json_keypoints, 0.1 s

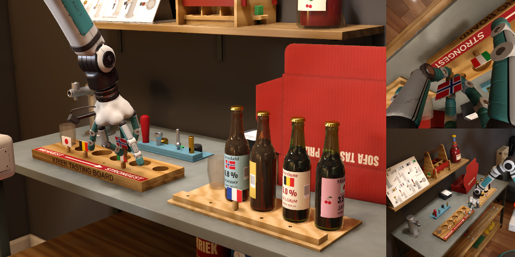R 581 -22 110, 30 -2 -95, 94 -16 30, 9, tips 0 -13 146, 94 -31 143, 7 9 146, -8 10 146, -91 -29 144. Camera -522 -933 510, 82 52 -24, 53 -85 -2
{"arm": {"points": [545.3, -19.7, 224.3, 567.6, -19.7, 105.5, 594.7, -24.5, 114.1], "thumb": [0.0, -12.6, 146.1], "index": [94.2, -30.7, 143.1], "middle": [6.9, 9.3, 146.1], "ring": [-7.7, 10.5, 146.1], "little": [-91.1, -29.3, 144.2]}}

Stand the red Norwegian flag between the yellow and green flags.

{"arm": {"points": [573.7, 29.5, 225.9, 593.2, 31.7, 107.1, 612.3, 28.3, 111.9], "thumb": [0.0, -2.9, 140.5], "index": [92.6, -29.9, 143.9], "middle": [2.0, 1.6, 141.0], "ring": [-2.2, 3.9, 141.7], "little": [-89.1, -28.5, 145.4]}}
